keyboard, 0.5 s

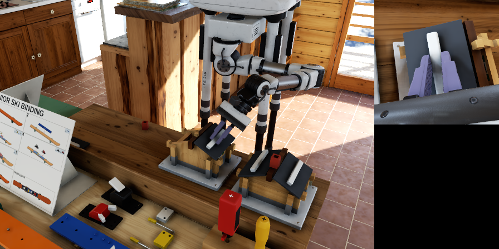R 96 622 934, -61 70 -37, -77 -42 48, 15. Base. Camera 750, 0 52 86, 100 0 0

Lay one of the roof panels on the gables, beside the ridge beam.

> a3 f12 w1 x15
